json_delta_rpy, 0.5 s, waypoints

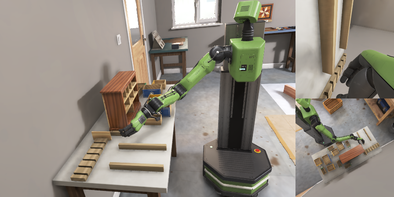R 602 -645 73, 11 -89 -45, 99 13 -1, 24, tips 15 27 124, 21 66 126, 4 67 125, -12 67 122. Base. Camera 1396 -226 663, -86 -29 -42, -27 96 -11

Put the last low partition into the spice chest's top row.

{"arm": {"position": {"x": -8.5, "y": -45.5, "z": -19.3}, "rotation": {"roll": -1.1, "pitch": -0.3, "yaw": -1.1}, "thumb": {"thumb_x": 0.1, "thumb_y": -0.2, "thumb_z": 0.0}, "index": {"index_x": 0.0, "index_y": -0.1, "index_z": -0.4}, "middle": {"middle_x": 0.0, "middle_y": 0.1, "middle_z": 0.0}}}
